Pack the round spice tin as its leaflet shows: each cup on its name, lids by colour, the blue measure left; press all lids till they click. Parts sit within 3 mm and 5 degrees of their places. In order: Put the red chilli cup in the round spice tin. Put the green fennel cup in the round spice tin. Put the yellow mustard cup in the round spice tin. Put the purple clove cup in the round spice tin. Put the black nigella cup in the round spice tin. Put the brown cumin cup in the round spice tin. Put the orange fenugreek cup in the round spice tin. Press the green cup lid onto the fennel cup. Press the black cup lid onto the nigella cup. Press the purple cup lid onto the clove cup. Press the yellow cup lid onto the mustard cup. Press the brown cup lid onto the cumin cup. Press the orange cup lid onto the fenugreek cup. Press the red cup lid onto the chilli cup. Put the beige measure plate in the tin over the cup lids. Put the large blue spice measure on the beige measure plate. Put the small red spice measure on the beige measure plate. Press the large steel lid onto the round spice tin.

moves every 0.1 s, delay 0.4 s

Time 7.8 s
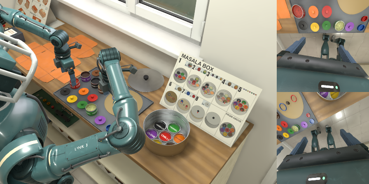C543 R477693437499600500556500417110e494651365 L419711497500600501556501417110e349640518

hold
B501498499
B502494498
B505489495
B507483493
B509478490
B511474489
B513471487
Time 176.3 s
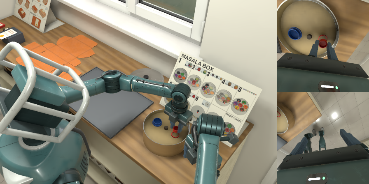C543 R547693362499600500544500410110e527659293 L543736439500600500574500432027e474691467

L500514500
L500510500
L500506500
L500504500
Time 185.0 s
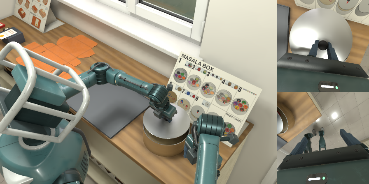C543 R547693362499600500544500410110e527659293 L534735454523594526574500433029e461693482

L498500486
L498500487
L498501492
L499502496
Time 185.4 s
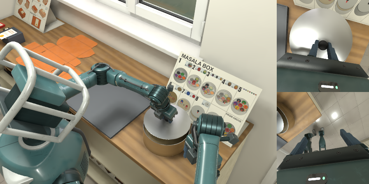C543 R547693362499600500544500410110e527659293 L535735454523594526574500433029e461693482

L500503499
L500504500
L500504500
L500504500
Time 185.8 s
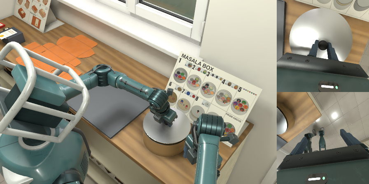C543 R547693362499600500544500410110e527659293 L534736449523594526574500433029e462694480

L500505500
L500507500
L499512500
L499518500
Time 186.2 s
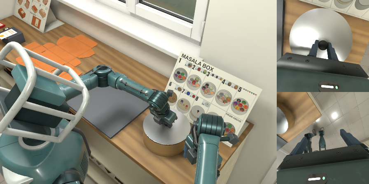C543 R547693362499600500544500410110e527659293 L534738449523594526574500433029e463694480

L499524500
L500524500
L500523500
L500513500
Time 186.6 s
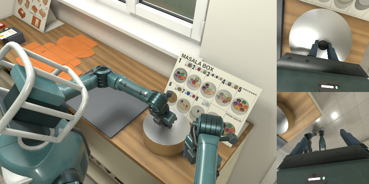C543 R547693362500600500544500410110e527659293 L534739448525593526574499433029e462695480

L500504500e499497502
L500502500
hold
L500501500
